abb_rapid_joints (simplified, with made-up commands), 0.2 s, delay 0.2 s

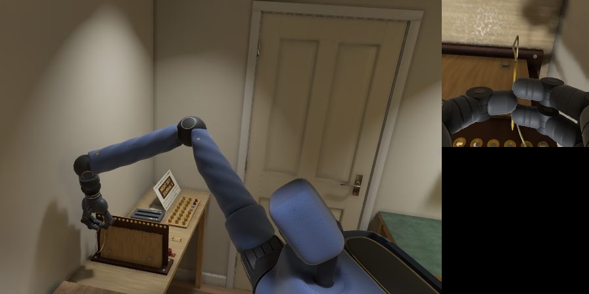R joints -23 122 -1 89 -71 19 124, 595 -862 210, -9 -19 -98, 91 -41 0, 0, tips 0 -10 158, 15 7 160, -15 7 159. Torso joints 645. Base. Camera 442 475 1073, -26 -91 -33, -97 25 7
MoveAbsJ [-23.1,121.5,-1.0,88.7,-70.5,19.1,123.7], v10, fine, tool0;
g_MoveTo 0.0;
Set_thumb [0.0,-9.7,157.9];
Set_index [15.2,6.5,159.5];
Set_middle [-15.2,6.8,159.5];
Set_torso [645.3];
Set_base [0.0,0.0,0.0];

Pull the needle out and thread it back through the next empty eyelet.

MoveAbsJ [-22.8,121.4,-1.3,88.5,-70.6,19.1,123.2], v10, fine, tool0;
Set_thumb [0.0,-7.7,157.0];
Set_index [15.2,4.6,158.6];
Set_middle [-15.2,4.5,157.8];
